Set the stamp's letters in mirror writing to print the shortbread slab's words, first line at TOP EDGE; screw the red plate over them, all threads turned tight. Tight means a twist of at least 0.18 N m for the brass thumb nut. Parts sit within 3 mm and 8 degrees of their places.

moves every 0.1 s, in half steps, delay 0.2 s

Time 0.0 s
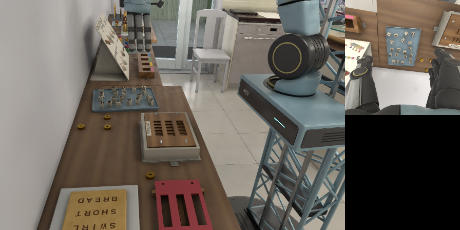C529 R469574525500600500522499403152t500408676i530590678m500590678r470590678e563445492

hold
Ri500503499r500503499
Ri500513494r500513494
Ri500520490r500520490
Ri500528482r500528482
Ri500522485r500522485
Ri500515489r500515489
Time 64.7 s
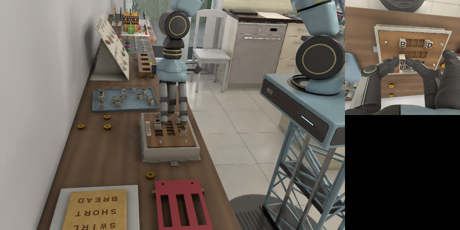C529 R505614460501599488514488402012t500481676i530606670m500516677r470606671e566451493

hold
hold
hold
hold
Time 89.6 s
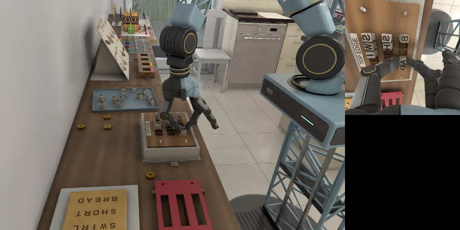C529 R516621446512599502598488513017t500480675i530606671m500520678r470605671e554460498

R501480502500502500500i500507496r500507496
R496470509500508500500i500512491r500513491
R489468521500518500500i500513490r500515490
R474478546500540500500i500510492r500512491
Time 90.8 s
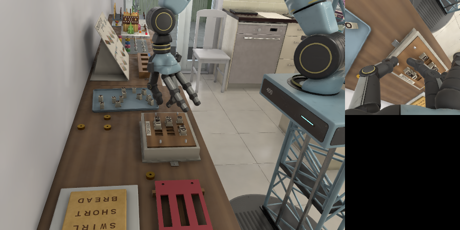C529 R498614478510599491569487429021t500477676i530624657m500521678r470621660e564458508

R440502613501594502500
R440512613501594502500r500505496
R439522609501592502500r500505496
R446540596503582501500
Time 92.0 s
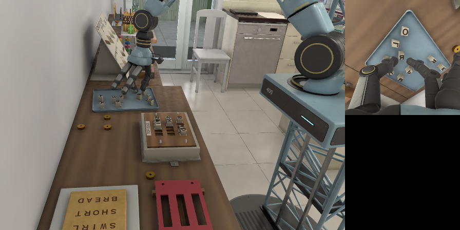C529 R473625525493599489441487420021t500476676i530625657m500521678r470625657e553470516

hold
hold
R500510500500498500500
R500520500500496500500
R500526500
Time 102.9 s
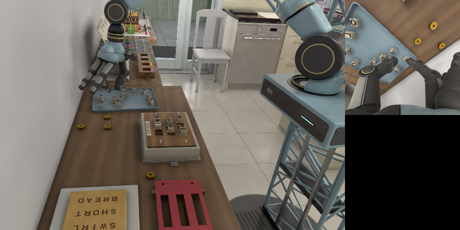C529 R445615503495599489454488412023t500476676i530625657m500522678r470623659e544480519

R441550554501432502500
R459544536501452502500
R477528521501474502500
R491510505501490502500
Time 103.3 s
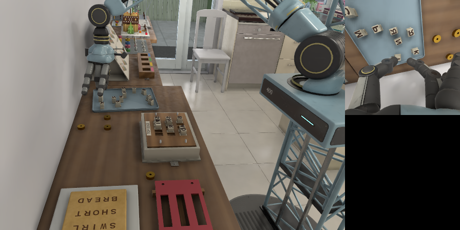C529 R434623514500599488496488401023t500476676i530625657m500522678r470623659e537496529

hold
R499500498
hold
hold
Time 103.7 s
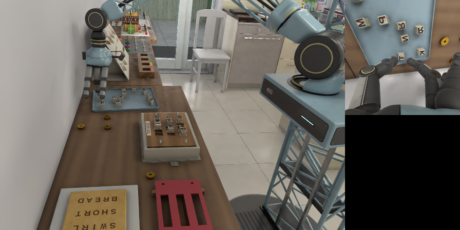C529 R432625515501599488504488401023t500476676i530625657m500522678r470623659e534502530

hold
hold
R500508500
R500520500500502500500
R500526500
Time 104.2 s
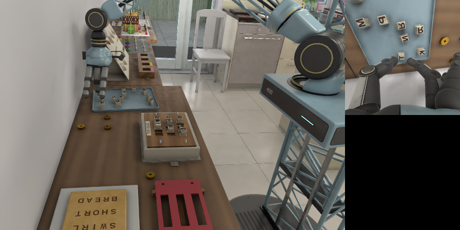C529 R432625515500599488504488401023t500476676i530625657m500522678r470623659e534501530

R500524500
R501518502
R501514502
R500508500
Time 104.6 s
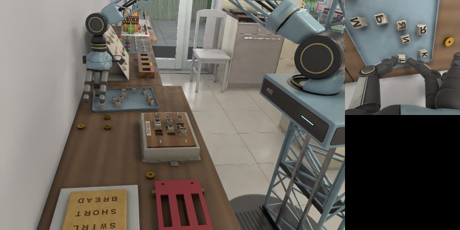C529 R432630515501599488503488401023t500476676i530625657m500522678r470623659e533504530

hold
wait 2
Rt500503500m500497500r500502498
Rt500505500m500496500
hold
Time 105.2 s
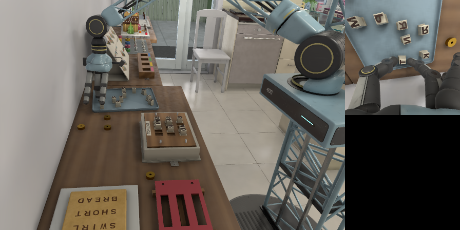C529 R432631515500599488503488401022t500476676i530625657m500522678r470623659e532505530

Rt500501500
Rt500503499i500495504m500494498r500499500
Ri500493506r500497503
R500494500t500504499i500493506r500496503
R500482500i500492506r500497502
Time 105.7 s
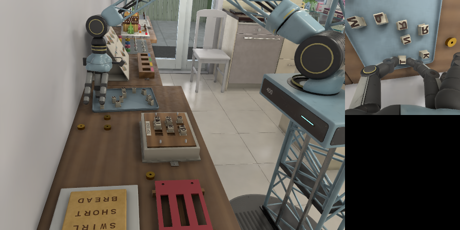C529 R432631515500599488503488401016t500479676i530624658m500518678r470621660e532505530

R504458495500496500500i500492506r500497502
R513432487500492500500i500493505r500494504
R531420470500482500500i500493505r500494504
R554428446500466500500e543440498
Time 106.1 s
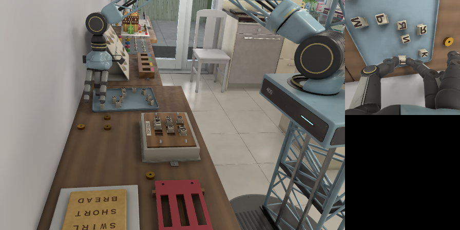C529 R433627515500599488504488401015t500480676i530614665m500517677r470615665e533502530

R574452425499452498500r500495503e544446499
R587478412499444498500e538454498
R594494404499440498500r500496502e531460493
R596500400499438498500e527464491
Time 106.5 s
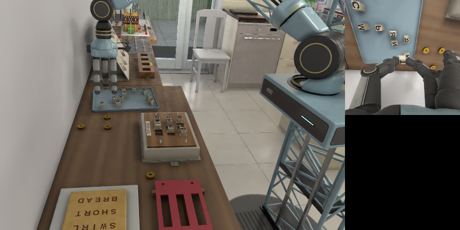C529 R445613503503599489530488405015t500480676i530608670m500517677r470609669e544488529

R597502402501438497500e522468489
R596502403501438497500
R596502403498438497500
R597500402498438497500
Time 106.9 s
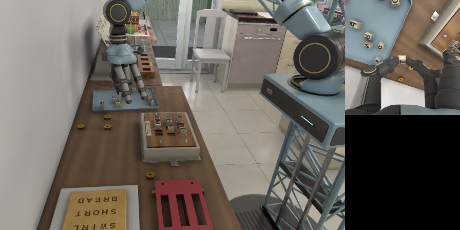C529 R462612485507599491564489424014t500480676i530607670m500517677r470605671e548482527

R597500402499438498500
R597500402499438498500e503482477
R596500403499440498500e497488479
R593500407499440498500e492490475
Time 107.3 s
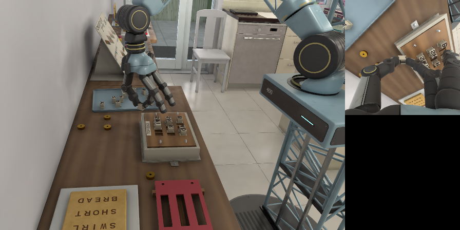C529 R482613465511599495590488459014t500480676i530607670m500517677r470605671e551475522

R584502414501446497500e487492471
R568506431501458497500
R543508455499472498500
R522506478499486498500
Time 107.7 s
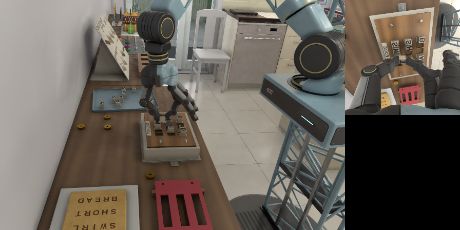C529 R501613446512599501599488500014t500480676i530607670m500517677r470605671e550472516

R508504493
R502502499499500498500
R500502500
hold
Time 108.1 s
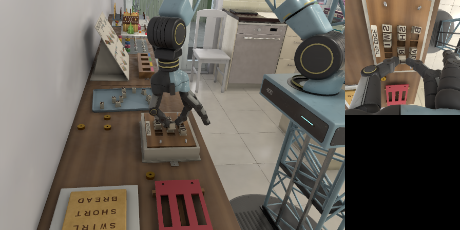C529 R507614440512599503598488513014t500480676i530607670m500517677r470605671e548472513

hold
hold
hold
hold
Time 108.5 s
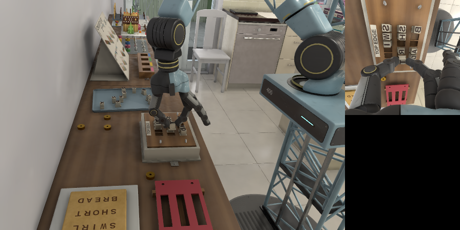C529 R507614440513599502598487513014t500480676i530607670m500517677r470605671e547473514

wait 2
R498508501498500501500
R497516499498502501500
R497520499498502501500
R499516498
R501512502
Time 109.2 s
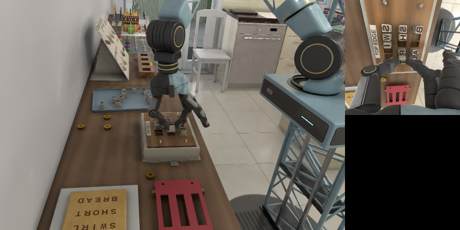C529 R507616440512599501598488512014t500480676i530607670m500517677r470605671e547474514

R500510500
R502508499
R501506497
R502504499
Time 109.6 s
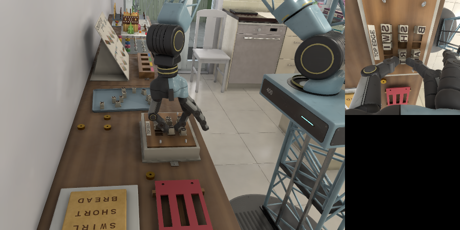C529 R506619440512599501599488512014t500480676i530607670m500517677r470605671e545475514

R500504500
hold
hold
hold
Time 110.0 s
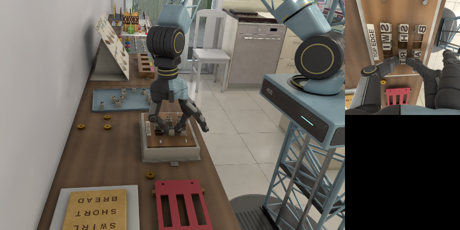C529 R507620440512599501599488512014t500480676i530607670m500517677r470605671e544475513

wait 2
R500502500t500502499m500498499
R500506500t500501500m500499500
Rt500499500m500501500
hold
R498502501t500498500m500501499
Rt500497500
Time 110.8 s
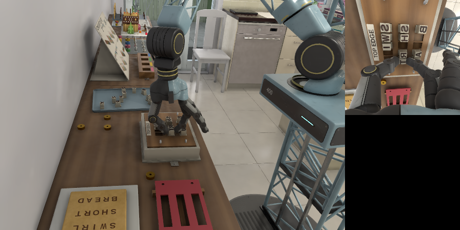C529 R507620440512599501599488512016t500480676i530607670m500519678r470605671e544476513

R498500501m500501500
R500496500t500496501
R500490500
R500480500i500506496r500507496
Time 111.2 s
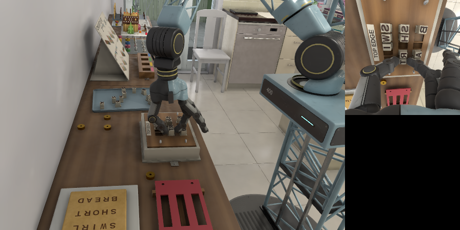C529 R506620440512599501599488512018t500479675i530607670m500520677r470605671e544476513

R498470508500502500500t500499500i500512492r500512492
R495466519500506500500t500501500i500513490r500514491
R486476546500516500500t500501500i500511491r500512491
R477490574500524500500i500507494r500508493e537494538
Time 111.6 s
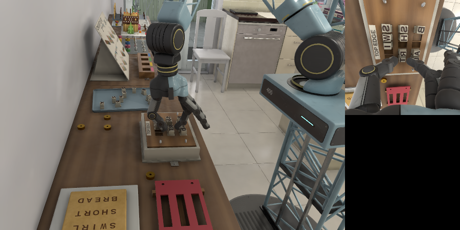C529 R506617440512599501599488512021t500476676i530612667m500521678r470611668e546474514

R472500601500532500500e542500550
R469500615500538500500i500503498r500505496e545500552
R467500620500540500500r500503497e545500548
R466500621502540499500t500499500e542502542
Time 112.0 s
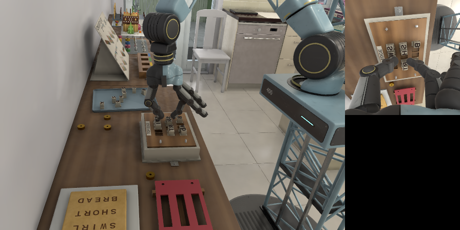C529 R502614454512599499599488496020t500477676i530623658m500521678r470619662e554472521

R466500621502540499500r500505496e538506540
R466498621503540501500r500505496e534508538
R466500621501540502500i500502498
R465502619501540502500r500504496
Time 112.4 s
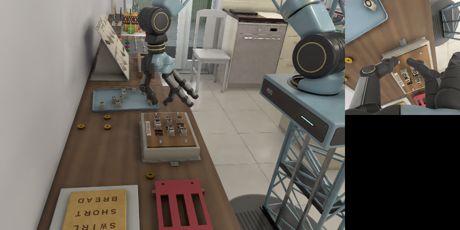C529 R495614479512599496594487468021t500477676i530623658m500521678r470619662e563473531

R465512619502540499500r500502498
R467524616502538499500
R471542604503532501500
R477550586501528502500e492540533
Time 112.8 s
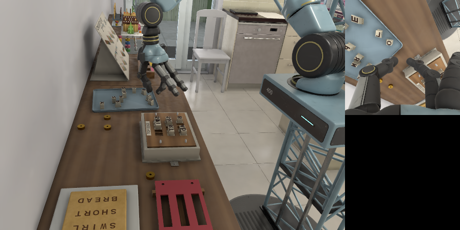C529 R487615507510599492578487439021t500476676i530623659m500521678r470624657e568478540

R485540556501518502500e492532526
R491524528503510501500e494518513
R497508507e496504500
R500502500e498498497
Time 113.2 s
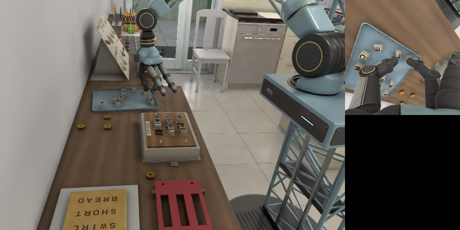C529 R483623522509599490567487427021t500476676i530623659m500521678r470625657e567484545

R500500500
hold
hold
hold
